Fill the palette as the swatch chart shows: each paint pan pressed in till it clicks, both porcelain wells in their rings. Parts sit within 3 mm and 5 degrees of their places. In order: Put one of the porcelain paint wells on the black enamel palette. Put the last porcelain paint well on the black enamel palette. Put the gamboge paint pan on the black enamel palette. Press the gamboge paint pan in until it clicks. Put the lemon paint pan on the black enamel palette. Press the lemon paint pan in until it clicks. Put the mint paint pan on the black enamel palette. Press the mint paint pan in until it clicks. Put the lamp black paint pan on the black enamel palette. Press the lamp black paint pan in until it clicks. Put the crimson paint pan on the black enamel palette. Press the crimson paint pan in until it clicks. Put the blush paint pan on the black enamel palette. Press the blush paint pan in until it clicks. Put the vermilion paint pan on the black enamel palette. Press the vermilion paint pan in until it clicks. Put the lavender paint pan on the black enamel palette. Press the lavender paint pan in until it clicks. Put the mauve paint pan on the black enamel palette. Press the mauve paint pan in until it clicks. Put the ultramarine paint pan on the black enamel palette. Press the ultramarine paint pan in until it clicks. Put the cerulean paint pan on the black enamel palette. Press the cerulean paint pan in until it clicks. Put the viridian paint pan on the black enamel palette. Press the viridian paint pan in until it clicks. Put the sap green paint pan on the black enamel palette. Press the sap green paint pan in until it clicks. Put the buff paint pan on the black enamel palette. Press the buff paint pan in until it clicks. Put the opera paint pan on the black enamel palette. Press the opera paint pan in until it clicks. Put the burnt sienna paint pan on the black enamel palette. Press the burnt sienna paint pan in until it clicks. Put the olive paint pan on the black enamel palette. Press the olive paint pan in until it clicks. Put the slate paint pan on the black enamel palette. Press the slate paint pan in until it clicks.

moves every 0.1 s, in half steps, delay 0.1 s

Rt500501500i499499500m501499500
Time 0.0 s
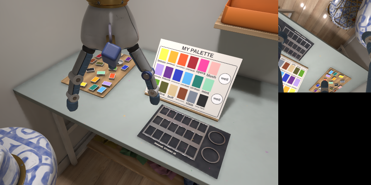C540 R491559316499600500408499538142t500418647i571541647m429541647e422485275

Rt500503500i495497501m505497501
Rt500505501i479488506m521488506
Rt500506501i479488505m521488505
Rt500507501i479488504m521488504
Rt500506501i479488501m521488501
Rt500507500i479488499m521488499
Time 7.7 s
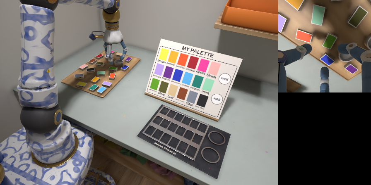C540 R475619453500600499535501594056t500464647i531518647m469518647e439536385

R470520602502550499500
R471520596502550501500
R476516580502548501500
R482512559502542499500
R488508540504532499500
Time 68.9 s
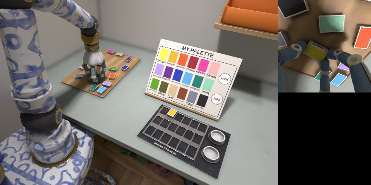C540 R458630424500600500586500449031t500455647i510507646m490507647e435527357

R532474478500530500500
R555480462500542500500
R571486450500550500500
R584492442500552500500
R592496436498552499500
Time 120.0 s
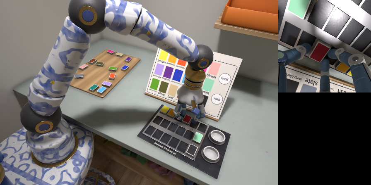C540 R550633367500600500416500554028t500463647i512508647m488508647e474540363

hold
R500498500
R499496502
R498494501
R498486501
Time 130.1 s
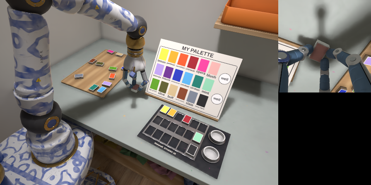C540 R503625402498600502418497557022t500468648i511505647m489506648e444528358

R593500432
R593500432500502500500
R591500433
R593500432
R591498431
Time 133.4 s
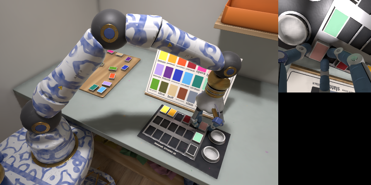C540 R563632358496600503418495557029t500462647i513507647m488507648e487548359

Rt500500499m498501500
hold
hold
Ri500501499m500500499
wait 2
R499498502
R498494501
R498486501
R495478503e494496507
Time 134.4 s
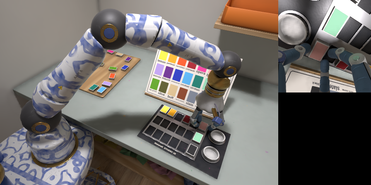C540 R562632359496600503418495557030t500462647i513508646m486508647e486547359

R488480507501498502500
R480486513503494505500
R480494511505496510500
R483500509507498512500
R490510505506500508500
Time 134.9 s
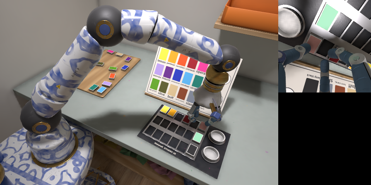C540 R558628361491599506417490555030t500462647i513508646m486508647e485547360

R495516503
R499520502
R499522502
R498522501t500498501
R498518501501500504500t500496503
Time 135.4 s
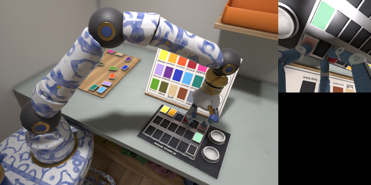C540 R558630361491599507417488555029t500465645i513508646m486508647e485547360

Rt500495504
Rt500493505
R497516503t500497502
R497502503t500498501
R495486503503502505500
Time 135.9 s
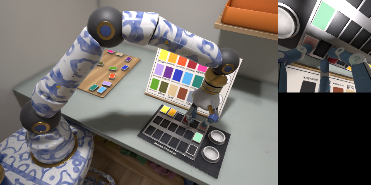C540 R558630361491599506417489555029t500465647i513508646m486508647e485547360

R488478507503520503500
R476478512501540502500
R460486522502556501500
R446492526500566500500
R436494531498572499500
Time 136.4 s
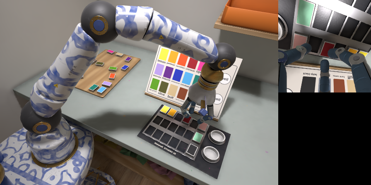C540 R553626364491599510433487573030t500463648i513508646m486508647e480543360

R437496536498570499500
R437498537500570500500
R437500537500570500500
R437500537498570501500
R439498538498570501500
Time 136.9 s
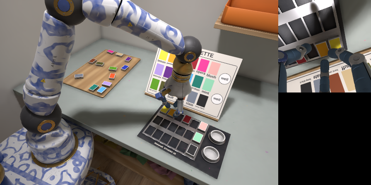C540 R536626373500599511491489599030t500463648i513508646m486508647e461533361

R441498537499570502500
R442500539499572502500
R442500541499572502500
R444500540499570502500
R445500538501570504500
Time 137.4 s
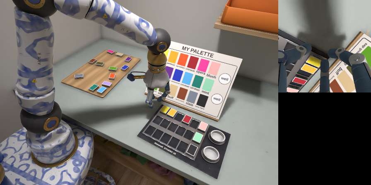C540 R519625384506600507558491581030t500463648i513508646m486508647e445528356

R446500540501570504500
R448500541499572504500
R450500541499572504500
R450500541501570502500
R450500541501570502500
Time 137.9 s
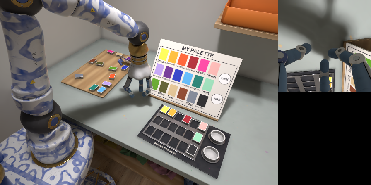C540 R507626394507600502593493535030t500463648i513508646m486508647e441527353

R453498540501570504500
R454500543503572505500
R456500543503572503500
R456500543503572503500
R456500541503570503500
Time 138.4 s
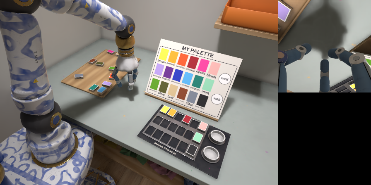C540 R493625406504600498594495465030t500463648i513508646m486508647e439527355

R458500542503570503500
R460500544501570502500
R462500545501570502500
R462500543503570503500
R463502541506570502500
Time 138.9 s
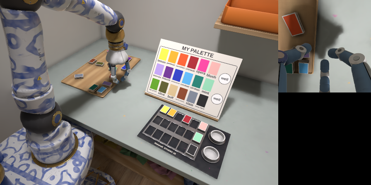C540 R482625417502600497554497416030t500463648i513508646m486508647e438528360

R465506540504572501500
R470510537504570501500
R479514527504560501500
R486514519504546501500
R493508508502526501500
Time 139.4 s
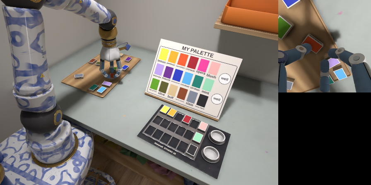C540 R475628426500600500497500400030t500463648i513508646m486508647e438528364

Re493500508
hold
R500500500
hold
R500500500
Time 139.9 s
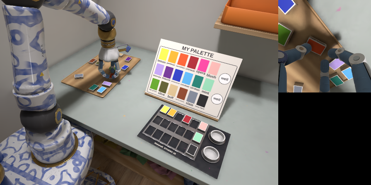C540 R474629427500600500490500400030t500463648i513508646m486508647e437528365

hold
Rt500488501i497498500m504498500
Rt500489500
Rt500490500i497498500m503498500
Rt500492499
Rt500493499
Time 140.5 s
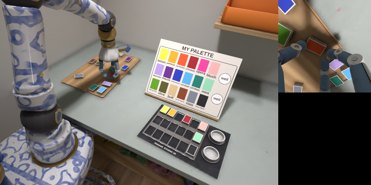C540 R474629427500600500490500400032t500452648i511506646m490506647e437528365

hold
hold
hold
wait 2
R500506500
R500512500
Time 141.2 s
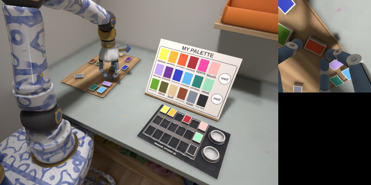C540 R474629427500600500490500400036t500446647i510506646m490506647e437528365

R500520500
R500524500500502500500
R500518500
hold
hold
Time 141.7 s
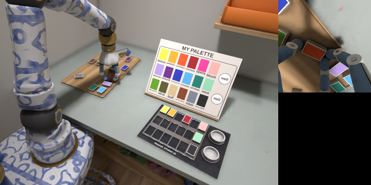C540 R474634427500600500489500401036t500446647i510506646m490506647e437529368

hold
Rt500507500
hold
Rt500507500
Rt500506500
Rt500507499
Rt500507499
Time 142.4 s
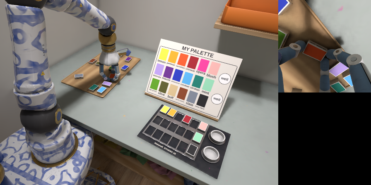C540 R474633427500600500489500401032t500452647i510506646m490506647e437529368

Rt500507499i500498500m500498499
Rt500507499i500497500m500496499
Ri500496500
Rm501496498
Ri499496499m502495498
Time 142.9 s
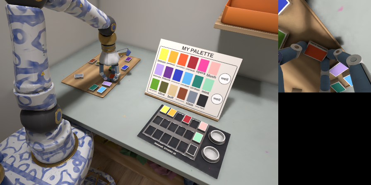C540 R474633427500600500489500401031t500455647i510507647m490507647e437529368

hold
R500498500
R500484500
R501470498
R506468485500504500500
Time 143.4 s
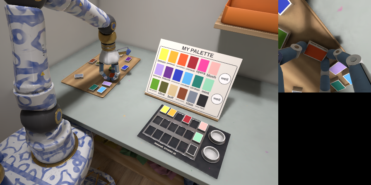C540 R474631427500600500489500401030t500455647i510507647m490507646e437529367

R516474474500508500500
R530480455500512500500
R541486441498514499500
R550492429498514499500
R555496427499514498500
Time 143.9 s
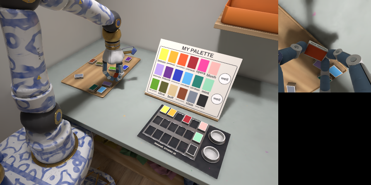C540 R481626416501600500480500402030t500455647i510507647m490507646e437527359

R562498425499514498500
R566498426498514499500
R572500427498514499500
R576500429499514498500
R577500431499514498500
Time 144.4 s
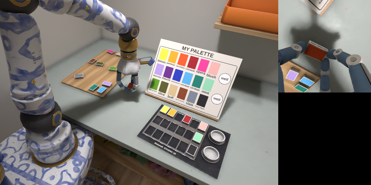C540 R500625395501600500467500406030t500455647i510507647m490507646e440527353

R581500430497514497500
R587500432497514497500
R589500433499514498500
R593500434499514498500
R596502437499514498500
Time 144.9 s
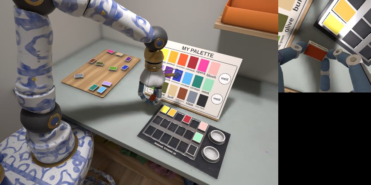C540 R523625377502600499455500411030t500455647i510507647m490507646e449529363

R592506442497514497500
R582510449499514498500
R563512463499512498500
R544514478499508498500
R522510490
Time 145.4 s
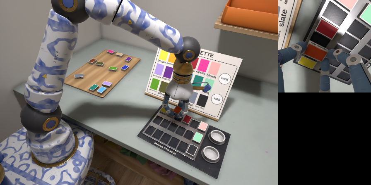C540 R541628366502600498445499416030t500455647i510507647m490507646e463536370

hold
R500500500
hold
hold
R498506499499500498500
R498512499497500495500
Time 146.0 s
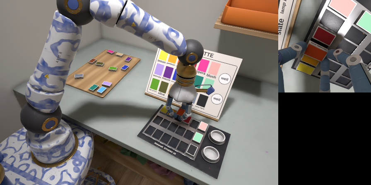C540 R543629365503600497445499417030t500455647i510507647m490507646e465537371

R498516499
R500516500
R500512500
R500506500
R500504500
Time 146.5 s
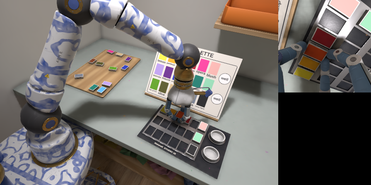C540 R543632365505600496445500417030t500455647i510507647m490507646e465537372

hold
hold
Rt500493500i502501500m498501500
hold
Rt500493500
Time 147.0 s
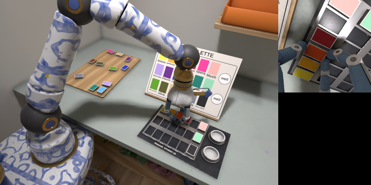C540 R543633365505600496445500417033t500452647i510507647m490507646e465537372

Rt500495500i502501500m498501500
Rt500498500m498500500
Ri502500500
Rt500501500i500499500m498499501
Rm500498500
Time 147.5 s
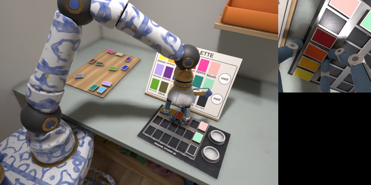C540 R543633365505600496445500417040t500446647i512509647m488508646e465537372

Rm501498500
Rm501498500
Ri499499500
Ri498499500m501499500
Ri499499500
R500498500i499499500m501500500
R498494499
R497486497i499499499
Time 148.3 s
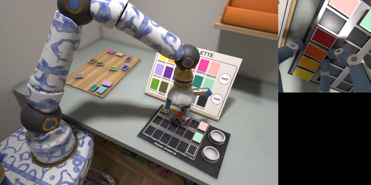C540 R543633365505600496445500417038t500447647i512508647m489508647e465537371

R495478494
R490478484500500508500i501500500m499500500
R485482475497500516500i502501500m498500500
R484490470493500517500
R487498475490500512500
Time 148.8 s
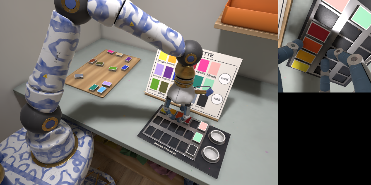C540 R541628362500600496445496417037t500447647i511507647m488507646e465537370

R491510487i501500500
R497518495
R498520499
R498520499
R500520500t500501501
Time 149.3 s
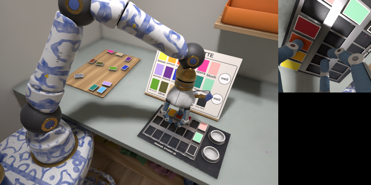C540 R538630358495600492445491417039t500447646i513508647m487507647e466537371

R500518500
Rt500500502
Rt500499503
R498514499t500500502
R498498499t500500501
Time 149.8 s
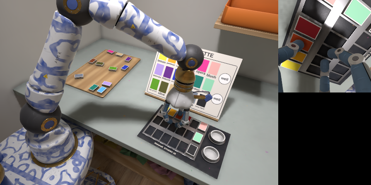C540 R539630358497600494445494417038t500449647i513508647m487507647e466537370

R498484501492498506500
R486476512494484505500
R472478525498466501500
R454486543500452500500
R437492556502444501500
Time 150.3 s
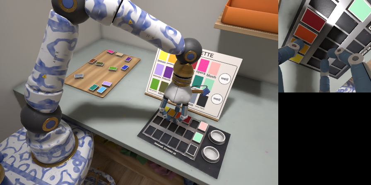C540 R536626361496600492456491411038t500449648i513508647m487507647e462535369

R426496566502442501500
R420498572504440501500
R419498574504442501500
R418498574504442501500
R418500574504442501500
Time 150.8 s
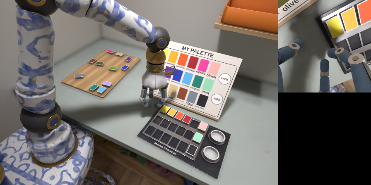C540 R517625378501600493507493400038t500449648i513508647m487507647e446528359

R419500574503442503500
R418500574503440503500
R420500572503442503500
R420502572503442505500
R419504574503442505500
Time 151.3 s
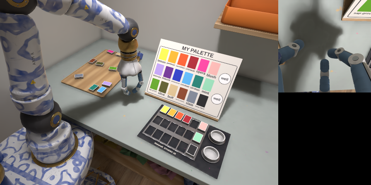C540 R493625399503600497562495421038t500449648i513508647m487507647e438526351

R426506568505440506500
R434508560505442506500
R451512544503452505500
R468514530501464502500
R485510516501478502500
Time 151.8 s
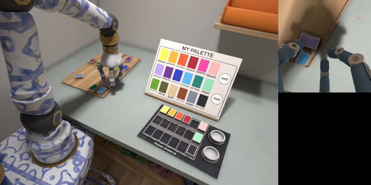C540 R477628414501600499592499460038t500449648i513508647m487507647e437526354

R496504505
R500500500
hold
hold
R500506500
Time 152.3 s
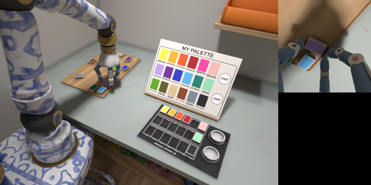C540 R475629415500600500594500466038t500449648i513508647m487507647e437526355

R500512500
R500520500
R500524500
R500518500
hold
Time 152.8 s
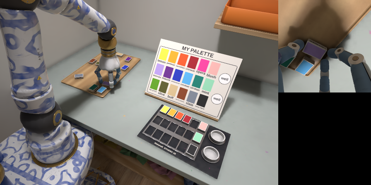C540 R475633415500600500594500466038t500449648i513507647m487507646e437527357

Ri501500500m499501500
Ri501501500m498501501
Ri502501501
Rm498502501
hold
R500500500i502501501
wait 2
Rt500506499i498499500m501498500
hold
Rt500506499
Rt500505499i498499500m501498500
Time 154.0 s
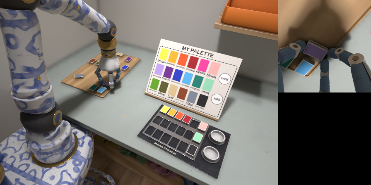C540 R475633415500600500594500466035t500453647i512507647m487507646e437527357

Rt500507499
Ri499498500
hold
hold
hold
R500486500
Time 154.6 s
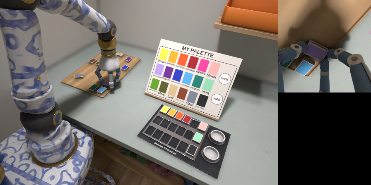C540 R475633415500600500594500466033t500455647i512507647m487507647e437527357

R502472499500498500500
R512466489500486500500
R526472476500472500500
R546478459501460498500
R560484447499454498500
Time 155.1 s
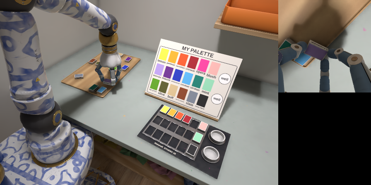C540 R478627413500600501597500476034t500455647i512508647m487508647e437526353

R568492439499452498500
R576496433499450498500
R579498430501450498500
R577500431501450498500
R576500433499450498500
